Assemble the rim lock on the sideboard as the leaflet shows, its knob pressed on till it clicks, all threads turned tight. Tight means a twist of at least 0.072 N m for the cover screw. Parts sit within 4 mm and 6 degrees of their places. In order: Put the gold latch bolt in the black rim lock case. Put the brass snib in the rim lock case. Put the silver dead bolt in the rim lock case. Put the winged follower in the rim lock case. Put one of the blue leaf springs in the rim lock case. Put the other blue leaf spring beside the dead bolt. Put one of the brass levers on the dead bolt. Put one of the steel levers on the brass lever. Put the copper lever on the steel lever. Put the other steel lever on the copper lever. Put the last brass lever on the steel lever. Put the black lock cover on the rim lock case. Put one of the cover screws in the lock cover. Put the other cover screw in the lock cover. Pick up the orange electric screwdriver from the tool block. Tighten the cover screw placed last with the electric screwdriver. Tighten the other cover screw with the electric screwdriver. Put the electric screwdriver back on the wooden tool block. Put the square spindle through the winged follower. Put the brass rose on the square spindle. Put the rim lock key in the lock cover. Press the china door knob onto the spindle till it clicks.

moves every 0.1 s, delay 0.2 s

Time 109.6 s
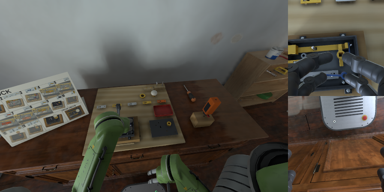C547 R526680272500600500400500497126t518426647i518574647m482574647r482426647e579626217 L473634322498586550600500504012t518516645i518488644m482478647r482522647e446616229

hold
hold
L500500500500500500500
L500501499
L500504499
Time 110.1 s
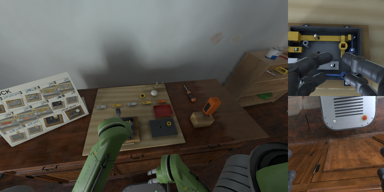C547 R526680272500600500400500497126t518426647i518574647m482574647r482426647e579626217 L473636319494587550599500512012t518516645i518488644m482478647r482522647e444616227

L500507500500501500500
L500507501
L500506501
L500504500
L500504500
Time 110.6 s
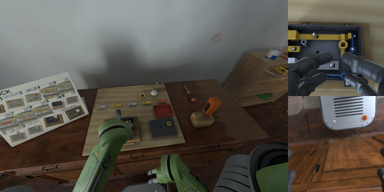C547 R526680272500600500400500497126t518426647i518574647m482574647r482426647e579626217 L473638319495587550599500511012t518516645i518488644m482478647r482522647e444617227

L500505499
L499506499
L499504500
hold
L500500500
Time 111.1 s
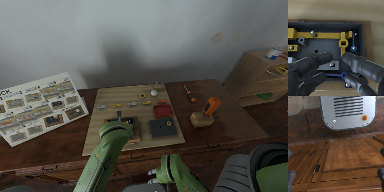C547 R526680272500600500400500497126t518426647i518574647m482574647r482426647e579626217 L473640318495587550599500511012t518516645i518488644m482478647r482522647e443618226

hold
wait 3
L500500501
hold
Le504521508
hold
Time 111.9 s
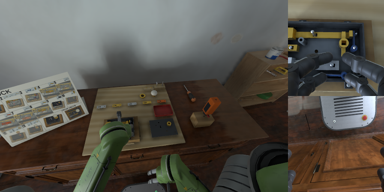C547 R526680272500600500400500497126t518426647i518574647m482574647r482426647e579626217 L473641319495587550599500511012t518516645i518488644m482478647r482522647e443618226

hold
Lt500501500i500499500m500508497r500491497
Lt500505501i500493502m500503499r500497499
Lt500509501i500488502m500497499r500503499
Lt500509502i500487503m500495500r500505500
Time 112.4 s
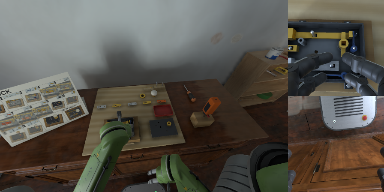C547 R526680272500600500400500497126t518426647i518574647m482574647r482426647e579626217 L473641319495587550599500511013t518516645i518488644m482478647r482522647e443618226

Lt500506501i500491501m500494500r500506500
L499500500m500497500r500503500
hold
hold
hold
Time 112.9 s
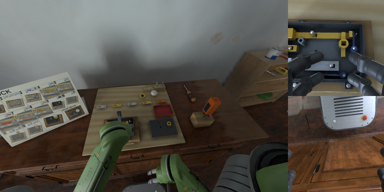C547 R526680272500600500400500497126t518426647i518574647m482574647r482426647e579626217 L473641319495587550599500511037t518526647i518473647m482473647r482527647e443618226

hold
L500499500
hold
L500498500
L500496500
L500493500
L500492500
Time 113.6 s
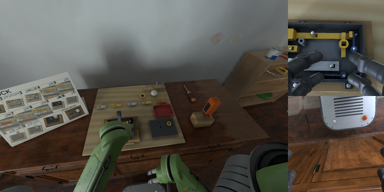C547 R526680272500600500400500497126t518426647i518574647m482574647r482426647e579626217 L473640319495587550599500511038t518527647i518473646m482473646r482527646e443618226

L499493500
hold
hold
hold
L497497507t500506500i500495500m500494500r500506500
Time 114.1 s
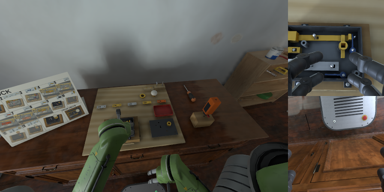C547 R526680272500600500400500497126t518426647i518574647m482574647r482426647e579626217 L473637319495587550599500511038t518527647i518473646m482473646r482527646e444617227

L494495517t500510500i500490500m500490500r500510500
L488496530t500509500m500491500
L484498541
L481499549
L480500553
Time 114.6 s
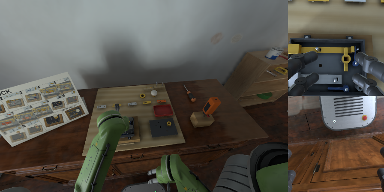C547 R526680272500600500400500497126t518426647i518574647m482574647r482426647e579626217 L471636326495587549599500511054t518535647i518465646m482465646r482535646e447617232

L480502554
L480505554
L480508553
L480512552
L481515547
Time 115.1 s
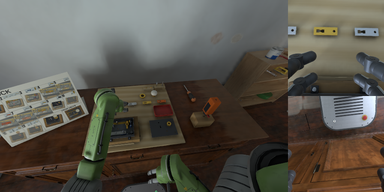C547 R526680272500600500400500497126t518426647i518574647m482574647r482426647e579626217 L460638355495587549599500511058t518537647i518463646m482464646r482536646e452615253

L483515542502499501500
L488513531
L492510521
L496505510
hold
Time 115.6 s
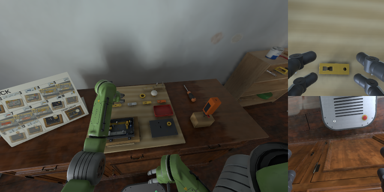C547 R526680272500600500400500497126t518426647i518574647m482574647r482426647e579626216 L452645376494587549599500512058t518537647i518463646m482463646r482536646e452614271

hold
hold
L500500499
hold
L500504499
L499510499
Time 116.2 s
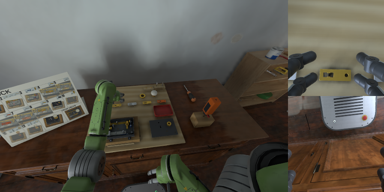C547 R526680272500600500400500497126t518426647i518574647m482574647r482426647e579626217 L451646378494586550599500512058t518537647i518463646m482463646r482536646e451614273

L499514498
L499514498
L500511499500500499500
hold
hold
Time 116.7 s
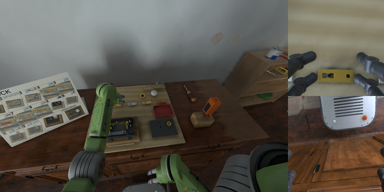C547 R526680272500600500400500497126t518426647i518574647m482574647r482426647e579626217 L451651378494586550599500512058t518537647i518463646m482463646r482536646e451616272

hold
hold
hold
L500499498
hold
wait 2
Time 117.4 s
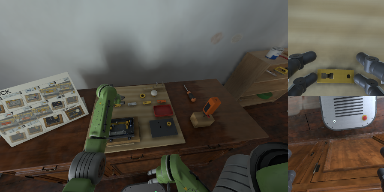C547 R526680272500600500400500497126t518426647i518574647m482574647r482426647e579626217 L451652377494587550599500512058t518537647i518463646m482463646r482536646e451617272

Lm500508501r500492501
hold
Lm500508500r500492500
Lm500509500r500491500
Lm500510499r500490499
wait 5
L500495499
L500490499
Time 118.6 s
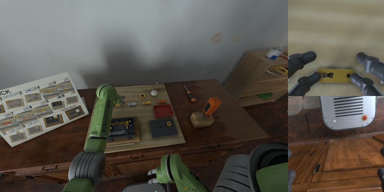C547 R526680272500600500400500497126t518426647i518574647m482574647r482426647e579626217 L451652377494587550599500512058t518537647i518463646m482469648r482531648e451617272

L500480498
L501472495
L504468482
L508471466
L511477454
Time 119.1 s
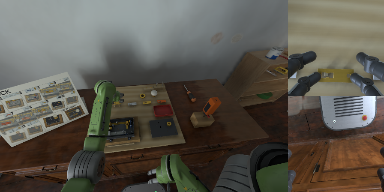C547 R526680272500600500400500497126t518426647i518574647m482574647r482426647e579626216 L452644376494587550599500512058t518537647i518463646m482469648r482531648e451614272

L514483448
L514490445
L514494444
L514498444
L514500445
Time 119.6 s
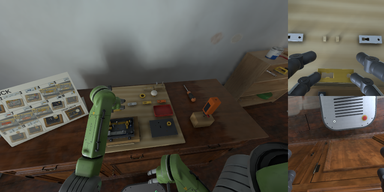C547 R526680272500600500400500497126t518426647i518574647m482574647r482426647e579626217 L458634352494586551599500512058t518537647i518463646m482469648r482531648e452614254

L513502448
L511502453
L509505465
L506507478
L503506490
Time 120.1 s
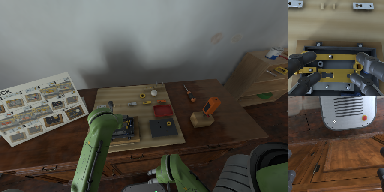C547 R526680272500600500400500497126t518426647i518574647m482574647r482426647e579626217 L464634326494586551599500512058t518537647i518463646m482469648r482531648e448617232

hold
hold
hold
hold
hold
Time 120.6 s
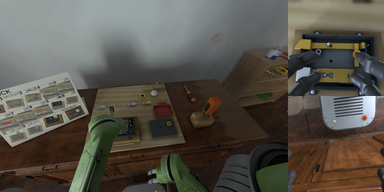C547 R526680272500600500400500497126t518426647i518574647m482574647r482426647e579626217 L466636322494586550599500512058t518537647i518463646m482469648r482531648e446617226

L499500500
L500501501
hold
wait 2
L499503499
L499507498
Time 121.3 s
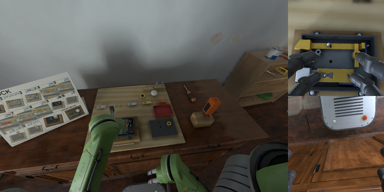C547 R526680272500600500400500497126t518426647i518574647m482574647r482426647e579626217 L466636322494587550599500512058t518537647i518463646m482469648r482531648e446617227

L500507499
L500505500
L500505500
L500506500
L500506500
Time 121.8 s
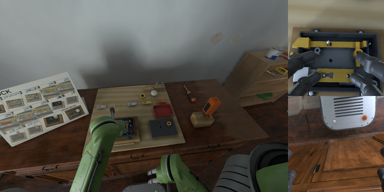C547 R526680272500600500400500497126t518426647i518574647m482574647r482426647e579626217 L466639322494587550599500512058t518537647i518463646m482469648r482531648e445618226

L500507500
L500508500
L499508499
L499505500
Le503524508
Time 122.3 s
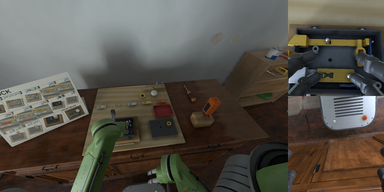C547 R526680272500600500400500497126t518426647i518574647m482574647r482426647e579626217 L466643322494587550599500512058t518537647i518463646m482469648r482531648e445619225

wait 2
Lm500505499r500495499
Lm500499500r500499500
Lt500501500i500499500r500501500
Lt500502500i500498500m500498500r500502500
Lt500503500i500497500m500497500r500503500
Lt500501500i500499500
L500499500t500499500i500501500m500498500
L500496500t500498500i500502500m500494499r500505499
L500491500m500496499r500504499
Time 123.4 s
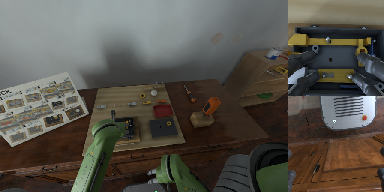C547 R526680272500600500400500497126t518426647i518574647m482574647r482426647e579626217 L466644322494587550599500512062t518539647i518461646m482467648r482534648e445619224

L499485501r500502499
L495481505m500500499
L486485517
L476492530
L469497539
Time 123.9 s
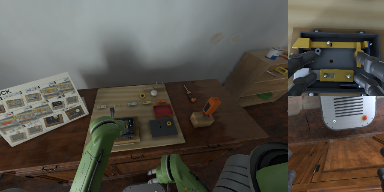C547 R526680272500600500400500497126t518426647i518574647m482574647r482426647e579626217 L465638323495587550599500512059t518538647i518463646m482463647r482537647e446617226

L466499543
L465500543
L466501542
L466504542
L466507542
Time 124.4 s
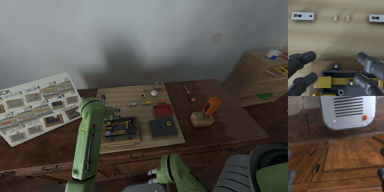C547 R526680272500600500400500497126t518426647i518574647m482574647r482426647e579626217 L450636342495587549599499512059t518538647i518463646m482463647r482537647e450616242

L467510541
L468512540
L470514537
L474514532
L480512523
